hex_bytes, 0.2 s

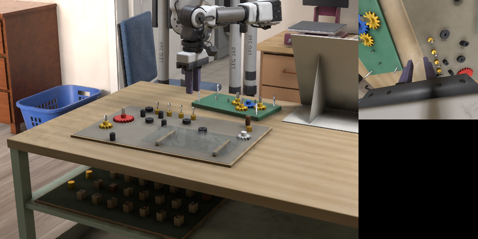R 39 512 1796, 0 100 0, -58 0 -81, 28. Base. Camera 604, 0 32 95, 100 1 0

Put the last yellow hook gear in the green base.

698A7E805800800800BFC800800800
